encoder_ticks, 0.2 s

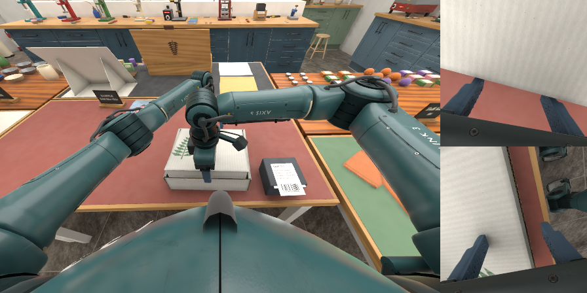R joints 88 10 -91 106 -94 90 8, 355 34 126, 2 -1 -100, -100 4 -2, 76. L joints 72 0 -60 38 -115 95 32, 585 39 66, -12 -11 -99, 1 99 -12, 81. Torso joints 376. Base. Head 0 49. Camera 108 0 501, 66 0 -75, 0 -100 0
3049,2167,1011,3251,982,3068,2136,76,2869,2045,1368,2482,735,3134,2416,81,376,0,0,2048,2048,2603

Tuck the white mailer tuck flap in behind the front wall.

3035,2165,1016,3230,1010,3070,2117,75,2869,2045,1368,2482,735,3134,2416,81,376,0,0,2048,2048,2603
